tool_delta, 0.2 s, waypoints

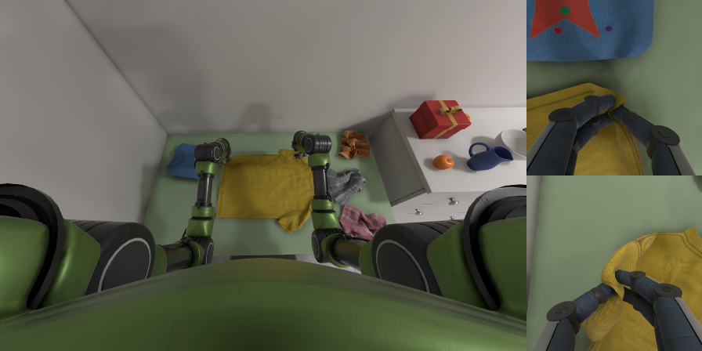R 166 731 480, 0 98 19, 43 17 -89, 0, tips 0 -6 145, 12 8 146, -12 10 147. L -184 762 464, 0 98 19, 33 -18 93, 0, tips 0 5 146, 12 -7 147, -12 -6 147. Base. Head 0 64. Camera 1603, 0 90 43, 100 0 0

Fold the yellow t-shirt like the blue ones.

R492518497505503500500t500520489i500485493m500484493 L497490499494502500500t500478488i500515493m500516492 B500500500
